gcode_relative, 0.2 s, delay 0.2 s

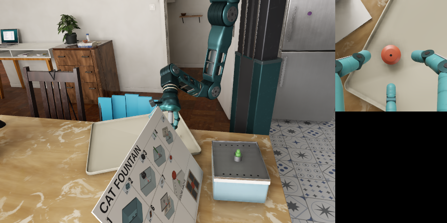R 429 199 89, 28 16 -95, -3 -98 -18, 78, tips 0 -47 153, 41 24 153, -41 23 153. Base. Camera 614 988 592, -22 -86 -46, -96 28 -6

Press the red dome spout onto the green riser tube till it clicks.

G91 G1 X5.0 Y2.6 Z-10.6 A-2.8 B4.9 C-0.1 S67.5
M100 (thumb) 0.0 4.6 0.0
M100 (index) -2.8 -2.4 0.0
M100 (middle) 3.8 -1.9 0.0
